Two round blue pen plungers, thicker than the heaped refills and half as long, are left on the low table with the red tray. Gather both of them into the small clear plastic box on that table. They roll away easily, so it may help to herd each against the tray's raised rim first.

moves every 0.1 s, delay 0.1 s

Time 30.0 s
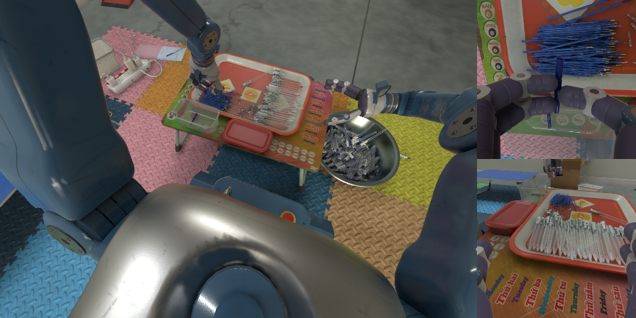C567 R571617350404519518517493598126t500425646i512574647m488574647e594559282 L470620367490597521588519456001t500510629i512493630m488493630e451505303

L469509464494491511500
L475509471495494508500
L482509479497497505500
L490506490
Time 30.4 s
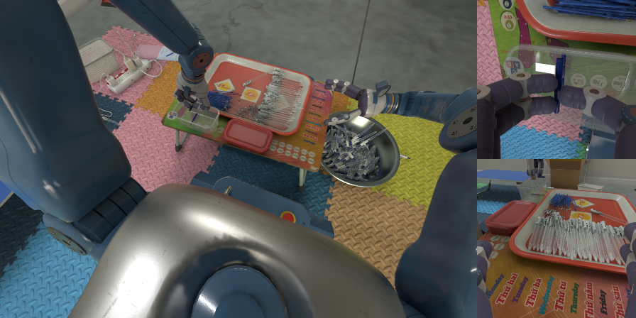C567 R571617350404519519517493598126t500425646i512574647m488574647e594559282 L457624351474596511589528465001t500510629i512493630m488493630e448504301

L495504496
hold
hold
hold
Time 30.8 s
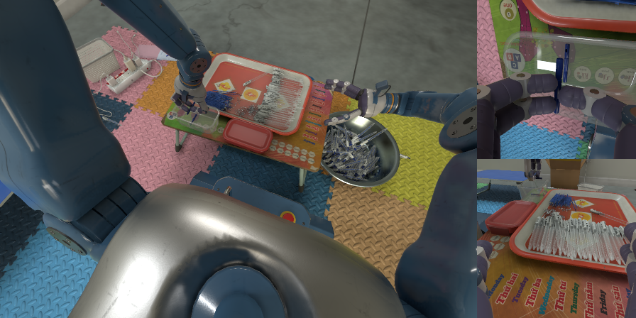C567 R571617350404519519518493598126t500425646i512574647m488574647e594559282 L456625350473596511589529465001t500510629i512493630m488493630e446504302

hold
L498501499
hold
L498501500
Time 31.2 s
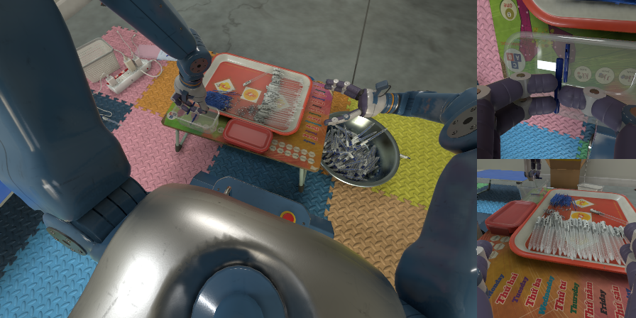C567 R571617350404519519518493598126t500425646i512574647m488574647e594559282 L456625350473596511589529465001t500510629i512493630m488493630e446504302

L498501500
hold
hold
L498511498
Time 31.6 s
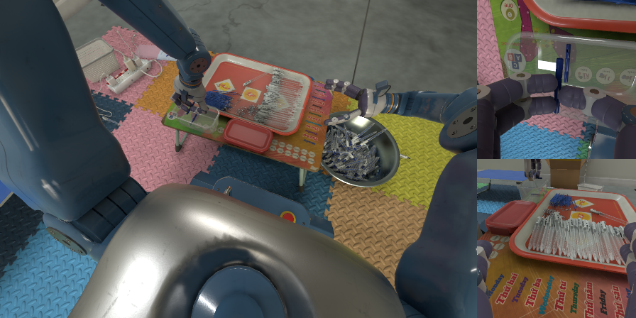C567 R571617350404519519517493598126t500425646i512574647m488574647e594559282 L456625350473596511589529465001t500510629i512493630m488493630e446504302

L498522498
L498530498500499500500
L498531499
L499527499
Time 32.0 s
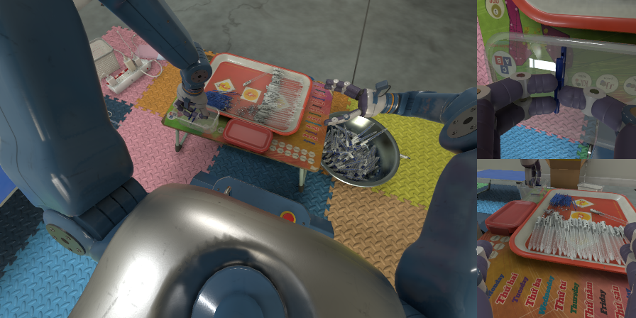C567 R571617350404519519518493598126t500425646i512574647m488574647e594559282 L455633349473596510589529465001t500510629i512493630m488493630e448508307

L499520499
L499512499
hold
hold
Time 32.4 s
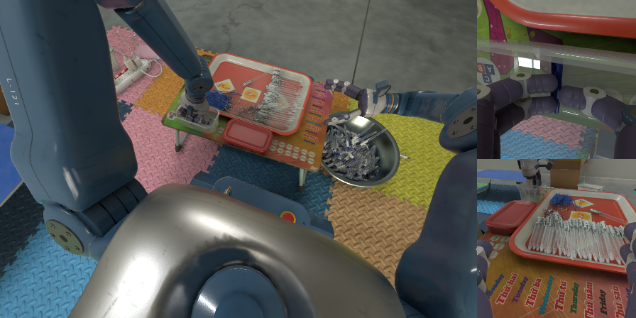C567 R571617350404519519518493598126t500425646i512574647m488574647e594559282 L456640350473596510589529465001t500510629i512493630m488493630e451513312

hold
Lt500499500i500501500
Lt500500501i500501500m500501500
L498500499t500502500i500498500m500498500
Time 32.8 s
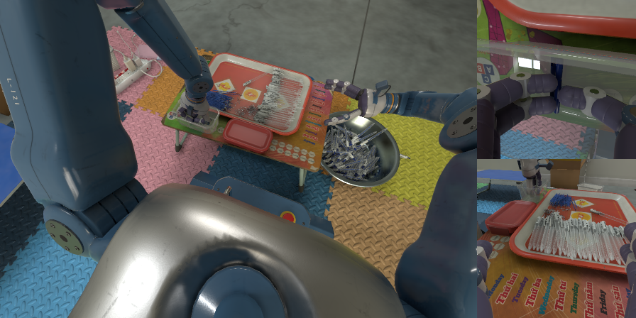C567 R571617350404519519517493598126t500425646i512574647m488574647e594559282 L456640350473596510589529465001t500510629i512493630m488493630e451513312

Lt500504500i500495500m500495500
Lt500506499i500491500m500491500
Lt500505500
Lt500504500
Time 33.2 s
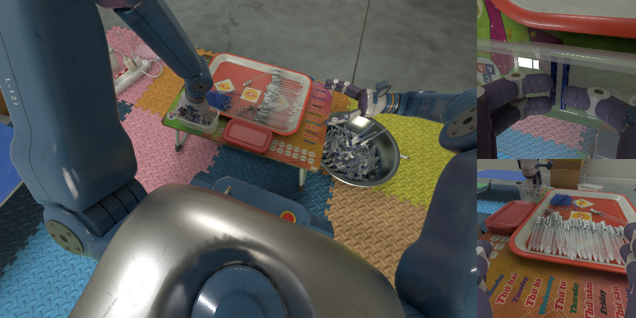C567 R571617350404519519517493598126t500425646i512574647m488574647e594559282 L456640350473596510589529465011t500515629i512487630m488487630e450513312

hold
hold
hold
hold
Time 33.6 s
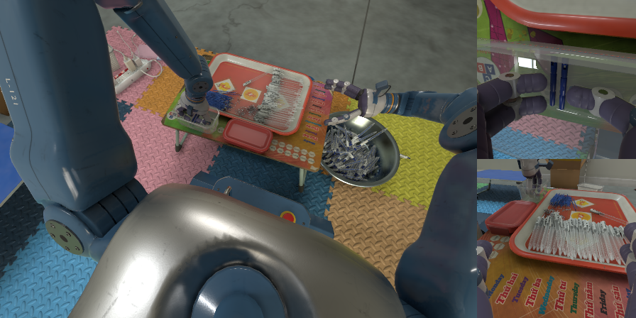C567 R571617350404519519517493598126t500425646i512574647m488574647e594559282 L456640350473596510589529465017t500518629i512484630m488484630e450513312

hold
L498496499
L498488499
L499477499
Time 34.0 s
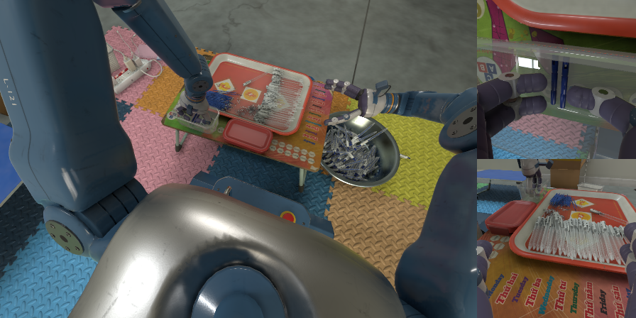C567 R571617350404519519517493598126t500425646i512574647m488574647e594559282 L455639349473596510589529465017t500518629i512484630m488484630e450512312

L499468499
L499466499
L498474499
L498483499
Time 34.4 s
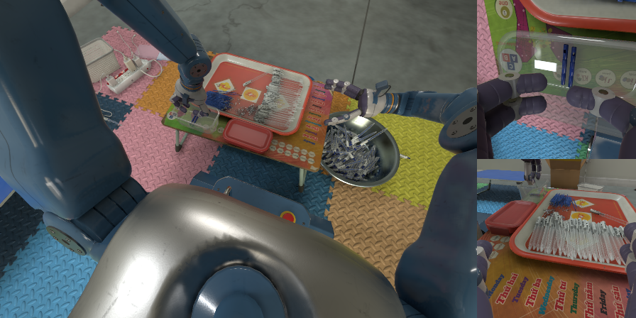C567 R571617350404519519517493598126t500425646i512574647m488574647e594559282 L456626349473596511589529465017t500518629i512484630m488484630e446505304

hold
hold
hold
L500493500t500511501i500488500m500488500
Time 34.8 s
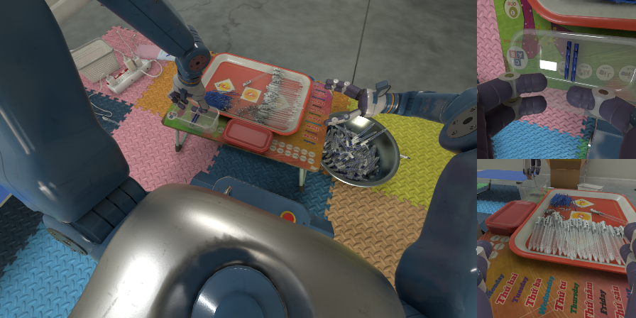C567 R571617350404519519517493598126t500425646i512574647m488574647e594559282 L456623349473596510589529465017t500518629i512484630m488484630e445503300

L503483501t500518506i500476511m500476511
L510473505t500524514i500471516m500471516
L518469508t500522514
L527469511i500488506m500489506
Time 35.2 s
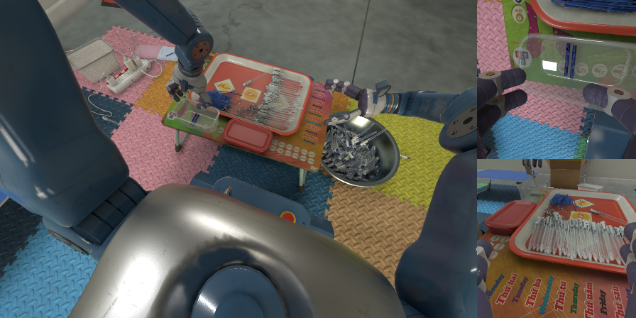C567 R571617350404519519517493598126t500425646i512574647m488574647e594559282 L458616350473596511589529465053t500534636i512464640m488464640e447500296

L534471514t500507504m500496502
L535478514
L532483513
L525488510
